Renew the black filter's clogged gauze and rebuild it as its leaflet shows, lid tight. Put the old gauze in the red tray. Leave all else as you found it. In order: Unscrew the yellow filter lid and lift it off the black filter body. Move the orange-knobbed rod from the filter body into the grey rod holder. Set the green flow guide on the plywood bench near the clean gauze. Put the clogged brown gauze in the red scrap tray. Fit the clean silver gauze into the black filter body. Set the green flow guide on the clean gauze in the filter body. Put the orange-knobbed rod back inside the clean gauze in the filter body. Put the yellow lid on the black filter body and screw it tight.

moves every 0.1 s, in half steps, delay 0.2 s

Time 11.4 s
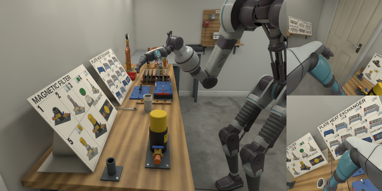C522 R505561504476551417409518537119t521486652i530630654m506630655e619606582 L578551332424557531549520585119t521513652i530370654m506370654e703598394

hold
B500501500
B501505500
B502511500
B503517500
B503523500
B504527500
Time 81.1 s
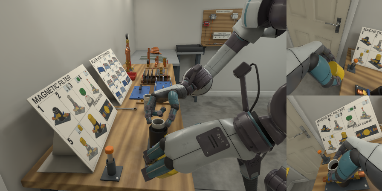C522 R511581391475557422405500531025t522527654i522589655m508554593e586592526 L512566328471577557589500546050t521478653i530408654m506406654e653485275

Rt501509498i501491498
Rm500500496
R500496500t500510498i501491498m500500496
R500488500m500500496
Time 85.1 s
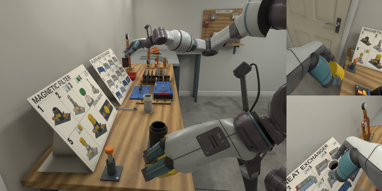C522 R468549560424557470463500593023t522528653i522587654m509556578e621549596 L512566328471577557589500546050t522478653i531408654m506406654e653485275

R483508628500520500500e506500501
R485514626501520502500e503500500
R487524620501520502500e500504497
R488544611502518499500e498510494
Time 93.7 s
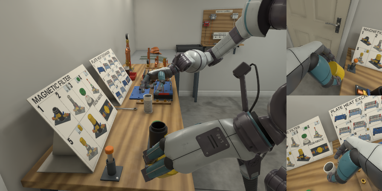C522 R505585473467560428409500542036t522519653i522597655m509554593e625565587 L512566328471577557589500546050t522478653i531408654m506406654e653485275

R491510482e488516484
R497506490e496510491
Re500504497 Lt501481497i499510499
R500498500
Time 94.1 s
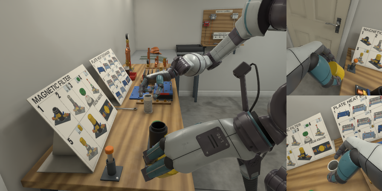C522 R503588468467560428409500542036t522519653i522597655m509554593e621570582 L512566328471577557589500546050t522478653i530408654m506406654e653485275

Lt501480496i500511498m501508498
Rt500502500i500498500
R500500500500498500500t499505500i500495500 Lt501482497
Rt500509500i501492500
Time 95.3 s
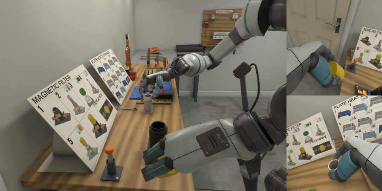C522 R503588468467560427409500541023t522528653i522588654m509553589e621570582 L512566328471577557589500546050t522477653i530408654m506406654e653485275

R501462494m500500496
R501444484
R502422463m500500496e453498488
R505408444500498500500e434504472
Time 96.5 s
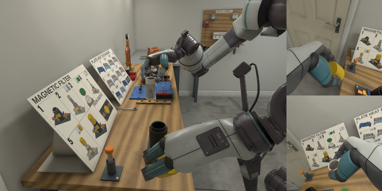C522 R506555434471561426407500537023t521528653i522588655m509555579e592577559 L512566328471577557589500546050t522477653i530408654m506406654e653485275

R513498378500494500500e458532381
R513498378500494500500e461524382
R510504387e472518396
R511512404500496500500e484516415
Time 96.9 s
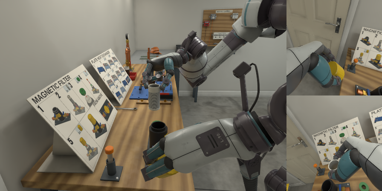C522 R509555409474560425406500533023t521528653i522588655m509555579e581586535 L512566328471577557589500546050t522477653i530408654m506406654e653485275

R507514440e496512448
R506520471e506510481
R501512492e506504498
hold
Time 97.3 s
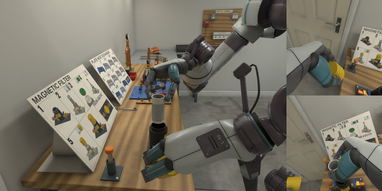C522 R511558391475561425405500531023t521528653i522588655m509555579e577589517 L512566328471577557589500546050t522477653i530408654m506406654e653485275

hold
hold
hold
R500502500
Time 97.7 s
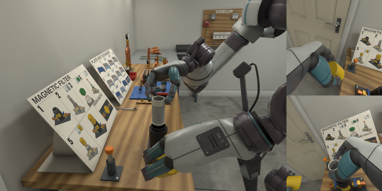C522 R511559391475560424405500531023t521528653i522588655m509555579e578589516 L512566328471577557589500546050t522477653i530408654m506406654e653485275

R498506501
R499508498
R499508498
R500508497
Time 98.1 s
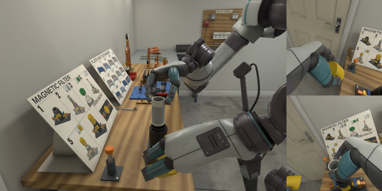C522 R511560391475561424405500531023t521528653i522588655m509555579e579590517 L512566328471577557589500546050t522477653i530408654m506406654e653485275

R500508500
R500508500
R500508500
R500508500
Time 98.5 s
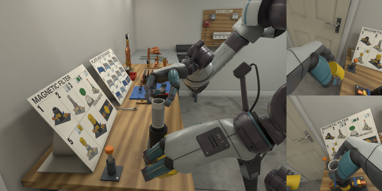C522 R511561391475560424405500531023t521528653i522588655m509555579e579590517 L512566328471577557589500546050t522477653i530408654m506406654e653485275

R500508500
hold
hold
hold
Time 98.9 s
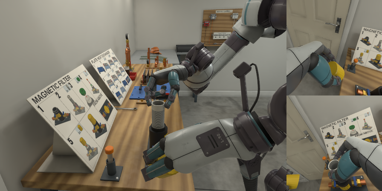C522 R511563391475560424405500531023t521528653i522588655m509555579e580591517 L512566328471577557589500546050t522477653i530408654m506406654e653485275

R500514500
R500532500
R501554502e524512519
R501564502e528514521
R500562500e529514518
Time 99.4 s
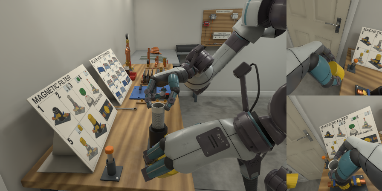C522 R511566390475561424405500531023t521528653i522588655m509555579e582592518 L512566328471577557589500546050t522477653i530408654m506406654e653485275

R502552499e527512512
R502536499e519508508
R501522502t502509498m500501499e512506506
R500510500e505504504
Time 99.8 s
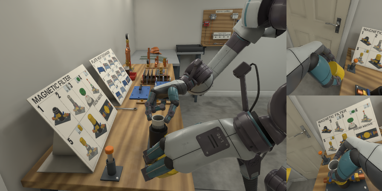C522 R511578391475560424405500531023t521528653i522588655m509555579e587594521 L512566328471577557589500546050t522477653i530408654m506406654e653485275

hold
hold
Rt500504499i500496499
Rt500500501i500499500
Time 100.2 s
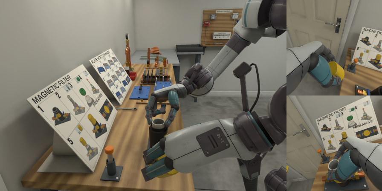C522 R511581391475560424405500531024t522528653i522588655m509556578e589595522 L512566328471577557589500546050t522477653i530408654m506406654e653485275

Rt500499500i500501500
Ri500501500
Rt500500499i500501500
Rt500499500i500501500
Rt500495500i499505500m500500501
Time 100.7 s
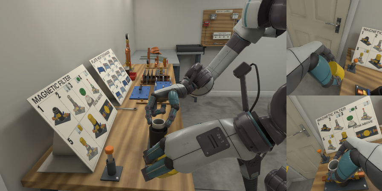C522 R511581391475560424405500531026t522526653i522589655m509556578e589595522 L512566328471577557589500546050t522477653i530408654m506406654e653485275

Rt499492500i499508500m500499507
Rt499494500i499506500
Ri500503500m500500507
Rm500500507
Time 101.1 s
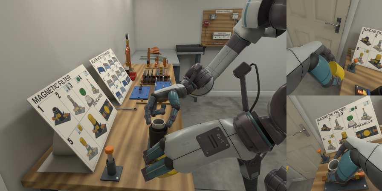C522 R511581391475560424405500531034t522520653i521595655m509555582e589595522 L512566328471577557589500546050t522477653i530408654m506406654e653485275

Rm500500507
R500494500
R500482503t500501500
R502474516500502500500m500500501
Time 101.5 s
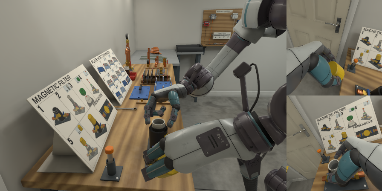C522 R511581391475560424405500531037t521518653i521597655m509555592e589595522 L512566328471577557589500546050t522477653i530408654m506406654e653485275

R509472538502504499500
R515478566503508498500e506488548
R518486594506510498500e516486571
R520496613508512497500e529484586
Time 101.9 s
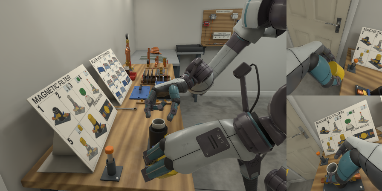C522 R512576398473561426406500534036t521519653i521597655m509555593e589594526 L512566328471577557589500546050t522477653i530408654m506406654e653485275

R522504619508514497500e538480594
R521514614508514497500e545476594
R520536603508512497500e556478591
R518560591505510496500e564480585
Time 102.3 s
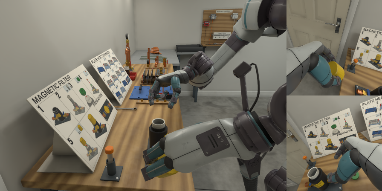C522 R516576422468565432409500542036t521519653i521597655m509555593e596589545 L512566328470577557589500546050t522477653i530408654m506406654e653485275

R516580585505510496500e570480580
R514582575505510496500e565482566
R510566557504508499500e552484549
R506544535
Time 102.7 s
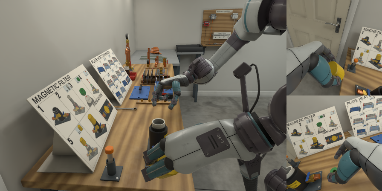C522 R519588438465568436412501548036t521519653i521597655m509555593e607586558 L512566328471577557589500546050t522477653i530408654m506406654e653485275

R502522516502502499500
hold
hold
hold
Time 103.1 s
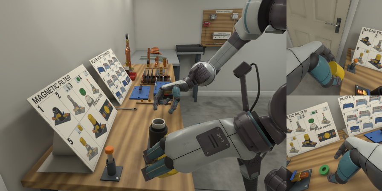C522 R520596445464569438414500550036t521519653i521597655m509555593e614584566 L512566328470577557589500546050t522477653i530408654m506406654e653485275

R492512486
R483528470
R476538458
R474538455
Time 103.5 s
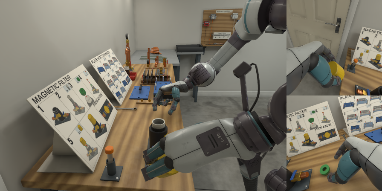C522 R519599442464569438414500550036t521519653i521597655m509555593e614586562 L512566328471577557589500546050t522477653i530408654m506406654e653485275

R476530461e485524456
R482524469e485516466
R486516478
R492510486
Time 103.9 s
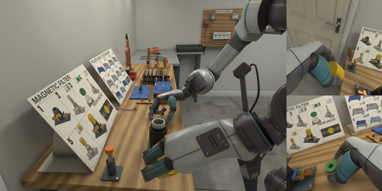C522 R514605435464570438414500550036t521519653i521597655m509555593e612591555 L512566328471577557589500546050t522477653i530408654m506406654e653485275

hold
R500502497
hold
hold
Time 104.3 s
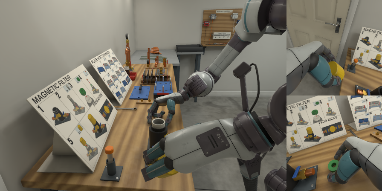C522 R513607432464569438414500551036t521519653i521597655m509555593e610593551 L512566328471577557589500546050t522477653i530408654m506406654e653485275

Rt500501500i500498500
Rt500505500i500495500
Rt500508500i501491500
Rt500511500i501490500
Rt500501500i500497500
Rt500504499i500495499m500500498
Rt500507498i501491498m500499496
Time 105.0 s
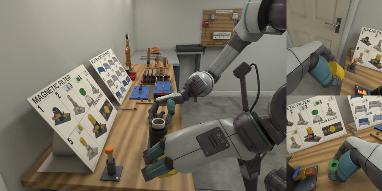C522 R513607432464569438414500551025t521526653i522589655m509555593e610593551 L512566328471577557589500546050t522477653i530408654m506406654e653485275

hold
R500498500t501509499i501491499m500500496
R500490500m500500496
R499478498m500500496
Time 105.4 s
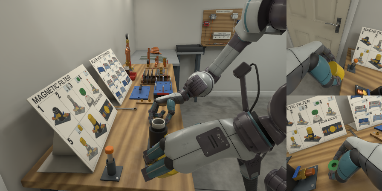C522 R513607432464569438414500551023t521527653i522587654m509554589e610593551 L512566328471577557589500546050t522477653i530408654m506406654e653485275

R500456493m500500496
R498436481501498502500e465494486
R496416461501494502500m500500496e444494469
R495406444500490500500e431496452
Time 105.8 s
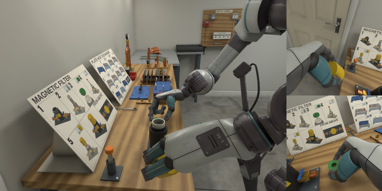C522 R513601431464569438414500550022t521528653i522587655m509554584e609593550 L512566328471577557589500546050t522477653i530408654m506406654e653485275

R497402432500488500500m500501497e426498435
R496404428502488499500e425494426
R495420416500488500500e427494420
R495440406500486500500e435494414
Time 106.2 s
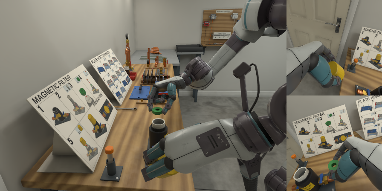C522 R512582419468569436411500545023t521528653i522587655m509555580e596592541 L512566328471577557589500546050t522477653i530408654m506406654e653485275

R495472396500484500500e449498416
R493490400500484500500e464498425
R496512425500488500500e483502450
R499518458500492500500
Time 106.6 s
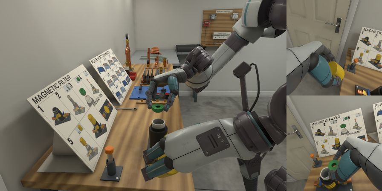C522 R511571399475570433406500535023t521528653i522587655m509555580e583591523 L512566328471577557589500546050t522477653i530408654m506406654e653485275

R499512486
hold
hold
hold
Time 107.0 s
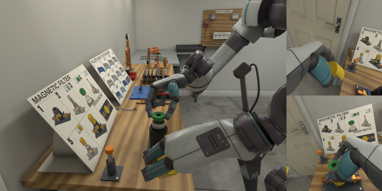C522 R511574391478570432405500531023t521528653i522587655m509555580e580591516 L512566328471577557589500546050t522477653i530408654m506406654e653485275

R500502500
R500504500
R502506499
R500508497
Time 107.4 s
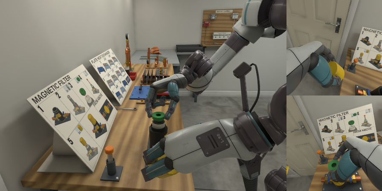C522 R511574391478570432405500531023t521528653i522587655m509555580e581591516 L512566328471577557589500546050t522477653i530408654m506406654e653485275

R500508497
R500508497
R500510500
R500510500
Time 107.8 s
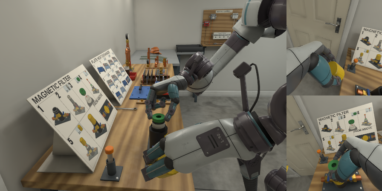C522 R511575390478570432405500531023t521528653i522587655m509555580e581592516 L512566328471577557589500546050t522477653i530408654m506406654e653485275

R501510502
R500508500
R500510500
hold
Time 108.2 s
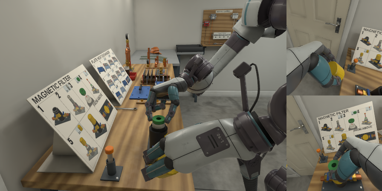C522 R511577390478570432405500531023t521528653i522587655m509555580e582592516 L512566328471577557589500546050t522477653i530408654m506406654e653485275

hold
R500500500
hold
hold
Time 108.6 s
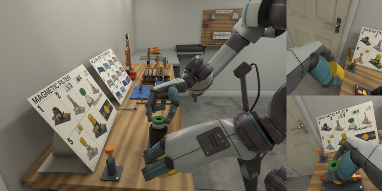C522 R511578390478570432405500531023t522528653i522587655m509555580e583592517 L512566328471577557589500546050t522477653i530408654m506406654e653485275

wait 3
Rt500504499i501495499
Rt500501500i500499500
Rt500499500i500501500
hold
Rt500499500i500501500
Rt500499500i500501500
Rt500495500i499505500
Ri499505500m500499506
Rt499497500m500498509
Rt499500500m500499509
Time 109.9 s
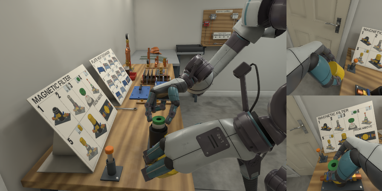C522 R511578390478570432405500531028t522525653i522590655m509555580e583592516 L512566328471577557589500546050t522477653i530408654m506406654e653485275

R500496500m500500507
R499486498t500501500
R491476494498504501500i500499499m500501503
R477474482496514501500
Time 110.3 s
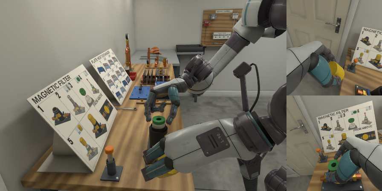C522 R511578390478570432405500531031t521522653i521594655m509554590e583592516 L512566328471577557589500546050t522477653i530408654m506406654e653485275

R458480467494526502500e486504425
R435488446492536503500e487504392
R421498434492544506500e475492384
R417510430492548506500e462476386
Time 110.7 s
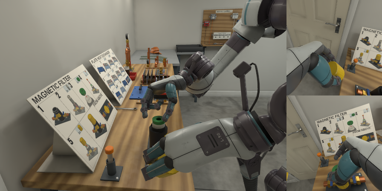C522 R504573386469567433409500542031t521523653i522593654m509554592e580593502 L512566328471577557589500546050t522477653i530408654m506406654e653485275

R416518431492548509500e470472383
R416528431492548509500e486474371
R425536436494546509500e496476375
R438540444496538508500e498474391
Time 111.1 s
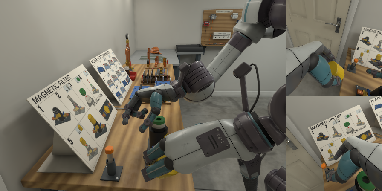C522 R486575372446562443428500569031t521523653i522593654m509554593e574588478 L512566328471577557589500546050t522477653i530408654m506406654e653485275

R454542459496528505500e496476425
R474538479498516504500e484478469
R489528496e482484499
R497516502e489492508
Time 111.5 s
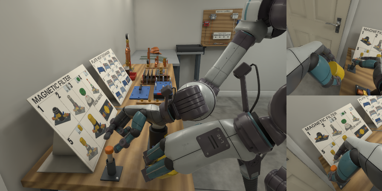C522 R474582363432558455445500584031t521523653i522593654m509554593e574584463 L512566328471577557589500546050t522477653i530408654m506406654e653485275

Re495496504
hold
Li499510499m500507498
hold
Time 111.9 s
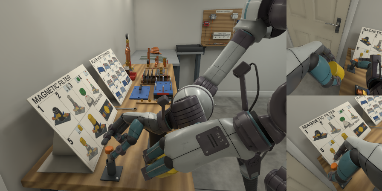C522 R473586363430557457448500585031t521523653i522593654m509554593e571582463 L512566328471577557589500546050t522477653i530408654m506406654e653485275

Rt500501500
Rt500505500i500496500
Rt500508500i501493501
Rt500510500i501490501 Lt501483497i499509498
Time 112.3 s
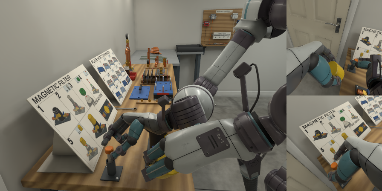C522 R473586363430557457447500585031t521523653i522593654m509554593e571582463 L512566328471577557589500546050t522477653i530408655m505406654e653485275

Rt500511500i501489500
Rt500510500i501489500 Lt501484497
Rt500509500i501494500 Lt501483497
Rt500499500i500499500 Lt501482497i500510498
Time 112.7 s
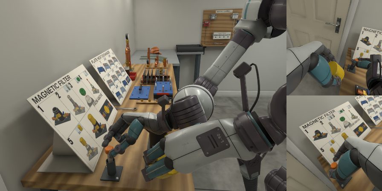C522 R473586363430557457447500585015t522533653i523583655m509554593e571582463 L512566328471577557589500546050t522477653i530408655m505406654e653485275

Rt500501499i501496499m500500499
Rt500504498i501492498m500499496 Lt501481496
R500498500t501506498i501493498 Li499510498
R500490500t501508498i501492498m500500496
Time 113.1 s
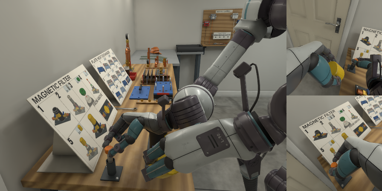C522 R473586363430557457447500585011t521536653i523579655m509555592e571582463 L512566328471577557589500546050t522477653i530408654m505406654e653485275

R500480500i501493498m500500496 Lt501481497i499511498m501508498
R500462500m500500496 Lt501480496i499512498
R503444500m500500496
R504432502e482482499
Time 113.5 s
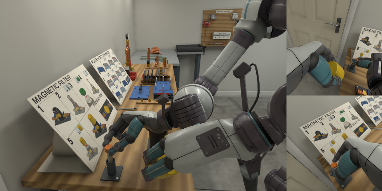C522 R473584363430557457447500585009t521536653i524577655m509554587e571582463 L512566328471577557589500546050t522477653i530408654m505406654e653485275

R506428505500498500500m500500496e479482506
R515426516500490500500e482492523
R529428526499484498500m500500497e486502541
R538428534500480500500m500501498e487504552
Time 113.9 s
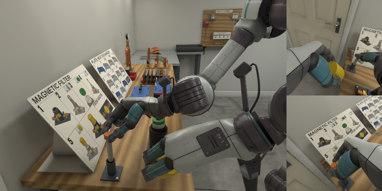C522 R474569363431557456446500584009t521536653i524577655m509554582e567578463 L512566328471577557589500546050t521477653i530408654m506406654e653485275

R542428536500478500500e488502557
R547436540500474500500e490504563
R551448542500472500500e494510572
R557466550500468500500e503516588
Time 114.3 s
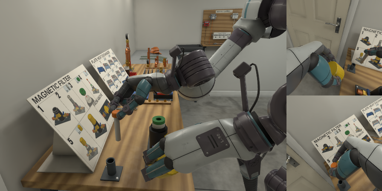C522 R482554369438557446434500575010t521536653i524577655m509555580e565579475 L512566328471577557589500546050t521477653i530408654m506406654e653485275

R564482555500464500500e511520602
R569496558500460500500e519520616
R569502558500460500500e521514622
R566504555500460500500e522506619
